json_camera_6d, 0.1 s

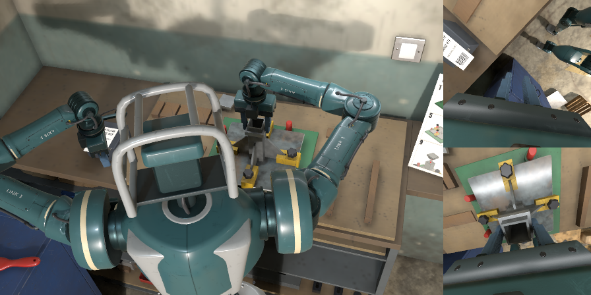R 104 -62 1484, 9 65 75, 95 17 -26, 57. L -329 31 1413, 9 65 75, 28 71 -65, 24. Base. Camera 1280, -9 -65 -76
{"right": {"position": [0.104, -0.062, 1.484], "rotation": [0.297, -0.739, 0.604, 0.950, 0.167, -0.264], "gripper": 0.057}, "left": {"position": [-0.329, 0.031, 1.413], "rotation": [0.954, -0.273, 0.119, 0.284, 0.709, -0.646], "gripper": 0.024}, "base": [0.000, 0.000, 0.000]}

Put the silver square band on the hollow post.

{"right": {"position": [0.104, -0.059, 1.488], "rotation": [0.297, -0.739, 0.604, 0.950, 0.167, -0.263], "gripper": 0.048}, "left": {"position": [-0.329, 0.032, 1.413], "rotation": [0.954, -0.273, 0.119, 0.284, 0.709, -0.646], "gripper": 0.024}, "base": [0.000, 0.000, 0.000]}
